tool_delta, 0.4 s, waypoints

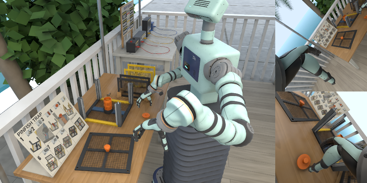R 35 882 1280, 0 100 1, -99 0 -16, 71, tips 13 -3 105, 20 81 106, 5 81 106. L 36 503 521, 0 100 0, 85 0 -52, 81, tips 13 10 103, 18 -89 104, 3 -90 105. Base. Camera 972, -1 52 86, 100 2 0

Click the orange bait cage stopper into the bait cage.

R505490526500500500499t500500500i500500500m500500500 L500499500 B500500500
